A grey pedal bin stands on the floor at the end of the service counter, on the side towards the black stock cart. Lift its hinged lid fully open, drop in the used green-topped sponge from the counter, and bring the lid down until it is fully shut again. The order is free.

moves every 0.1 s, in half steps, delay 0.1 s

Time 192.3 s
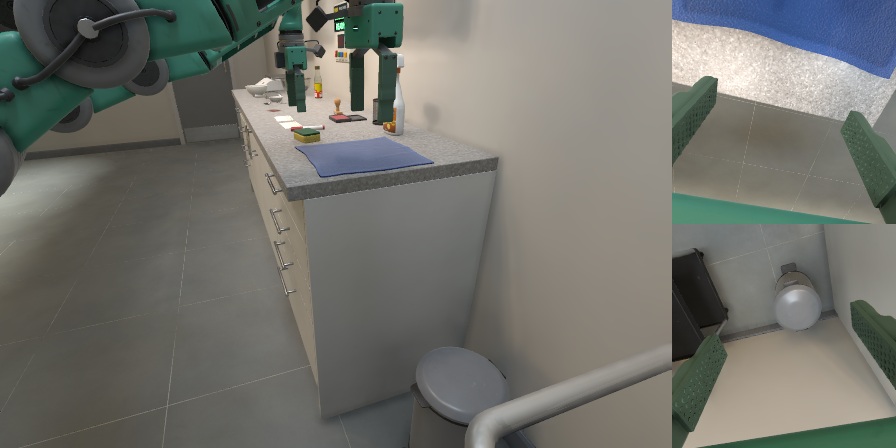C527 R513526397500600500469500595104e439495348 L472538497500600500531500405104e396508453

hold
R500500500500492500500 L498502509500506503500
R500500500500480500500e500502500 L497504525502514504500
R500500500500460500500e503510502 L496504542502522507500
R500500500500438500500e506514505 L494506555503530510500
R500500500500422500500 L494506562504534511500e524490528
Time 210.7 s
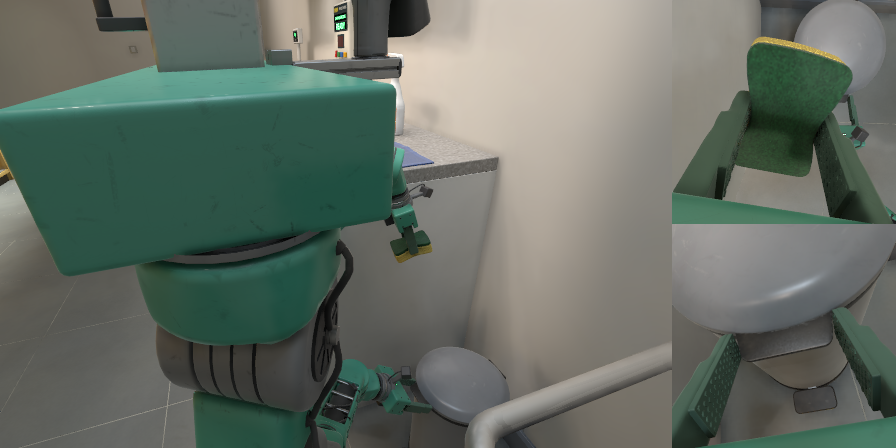C527 R552715408577558526532500405075e485627314 L546621446530595509512506401049e453617420

R500500500500500500490
hold
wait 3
R502478501499500502500
R503454502499500504500
R509428504498500506500
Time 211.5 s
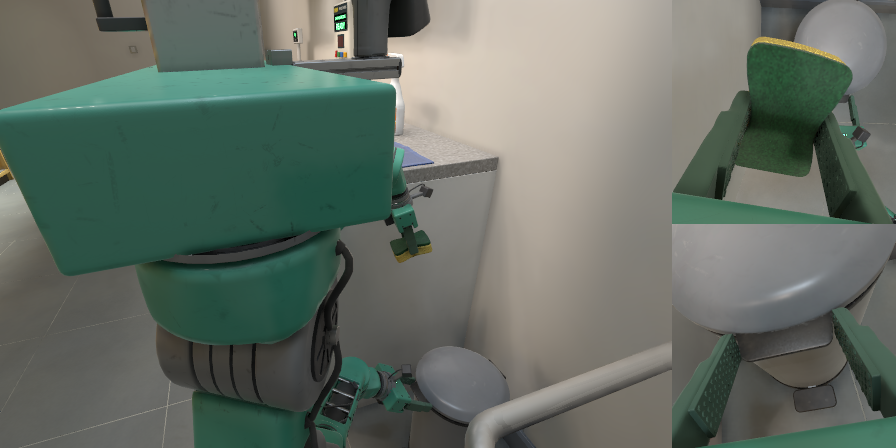C527 R553712408577559526532500405075e484627313 L546621446530595509512506401049e453617420

R515414506498500506500
R524404508498500509500
R532402511498500509500
R542402514498502509500
R550406517497502510500
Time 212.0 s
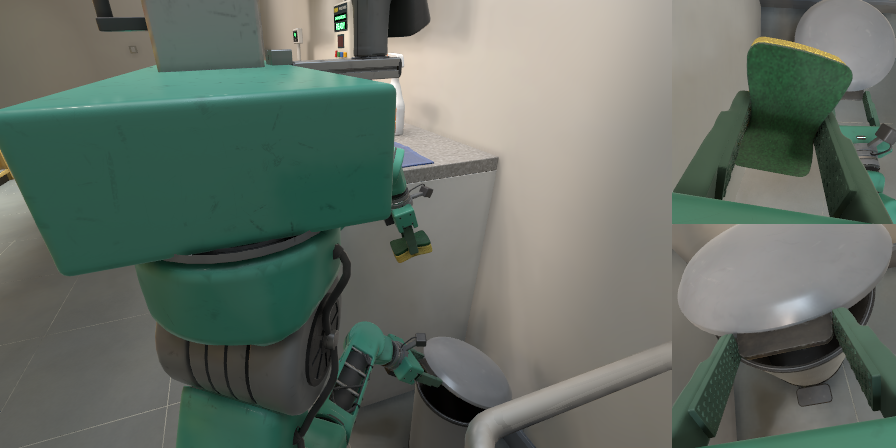C527 R558689410571566524532500405075e483623308 L546621446530595509512506401049e453617420

R559408521497502510500
R565414523497502510500
R572422524499502512500
R578428526499500512500
R584436527497502510500
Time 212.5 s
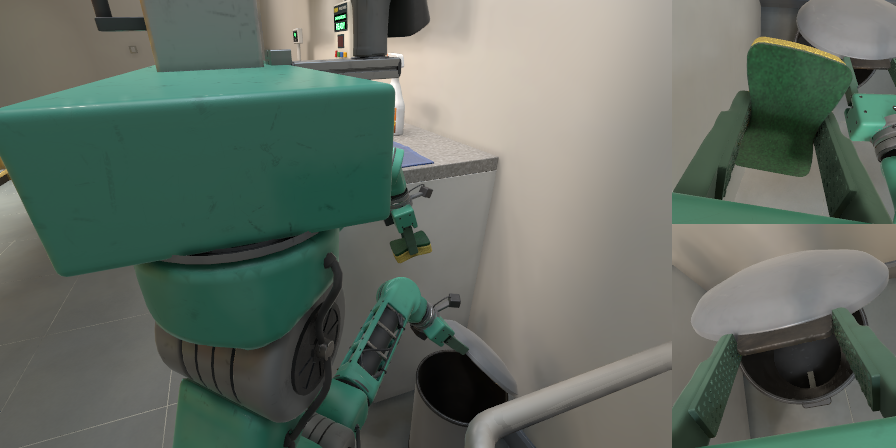C527 R573668415564574522532500405074e488619316 L546621446530595509512506401049e453617420

R587444530497502510500
R592454531497500510500
R593462532498500509500 L503504500
R590474529498500509500 L509524494499504502500
R584482527498500509500 L518550486500508503500
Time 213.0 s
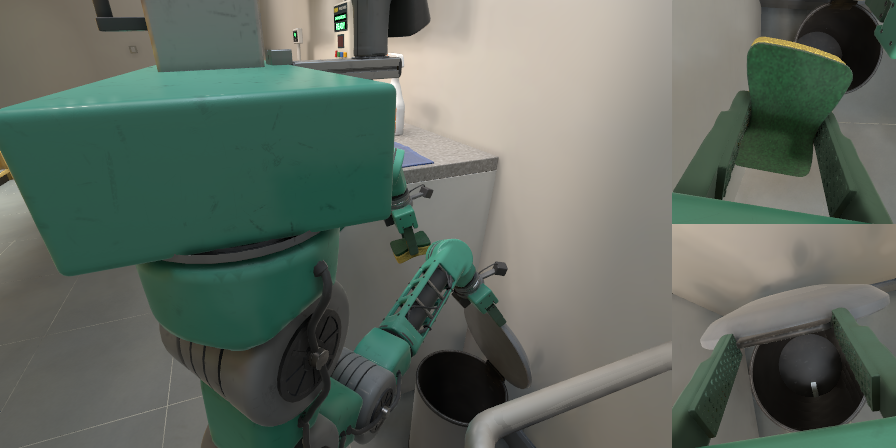C527 R597655423556580519532500405074e503611333 L546622446530595509511506401049e453617420

R571490522498500506500 L525576479502512504500
R557496520499502504500 L530592473502516504500
R548500516499502504500 L531602468502518504500
R540502513 L531602468502516504500
R533502512499500502500 L533602469502516504500
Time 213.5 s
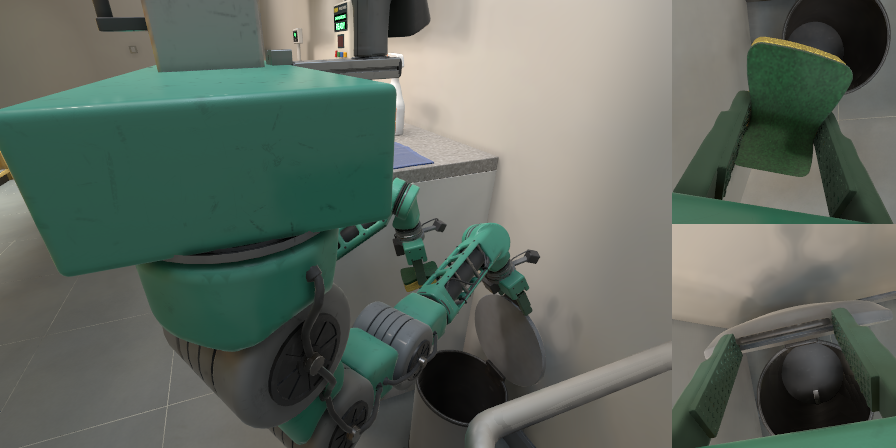C527 R613652428551584517532500405074e518600345 L554643439528596507498508400049e452623419

R526502509499500502500 L535604469500516503500
R514502505 L533602469500518503500
L531602471502516504500
L534598471502516504500
L537596470500514503500
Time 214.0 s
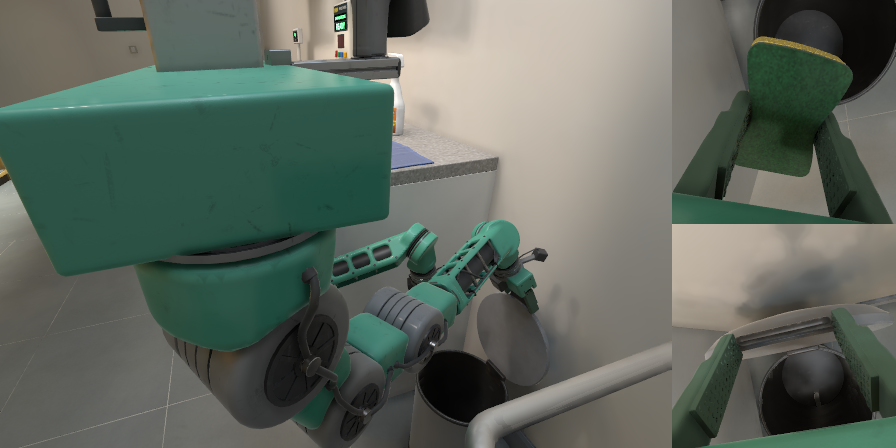C527 R617653430550585517532500405073e522596349 L562671431524597505484509402049e454627418

R506500502500502500500 L539592471502512501500
L537592473502510501500
L539588471502510501500
L539584471500508500500
L540578470
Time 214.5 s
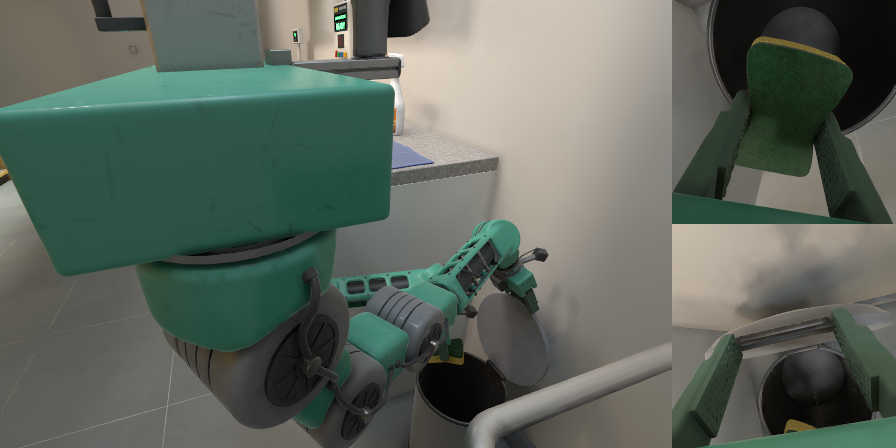C527 R617653430549585517532500405073e523595349 L571695423522597504473510404049e462628418

L537572473500502500500
L531556478
L524536485501500498531
L514518495
hold
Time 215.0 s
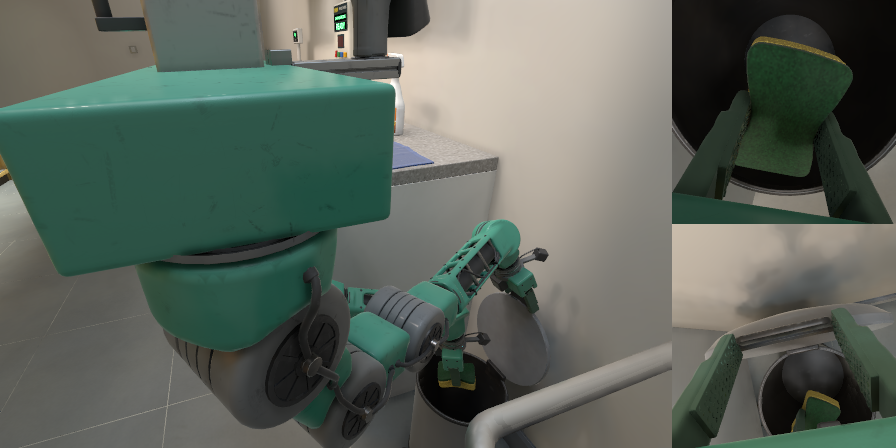C527 R617653430549585517532500405073e523595349 L578710417522597504472510404049e472627417

hold
hold
hold
hold
hold
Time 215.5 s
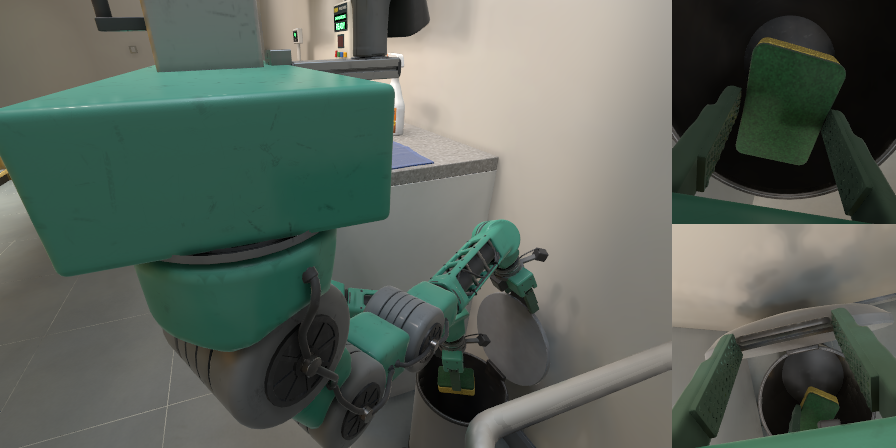C527 R617653430549585517532500405073e523595349 L578710417522597504472510404070e473626417

hold
hold
hold
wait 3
L506498502
hold
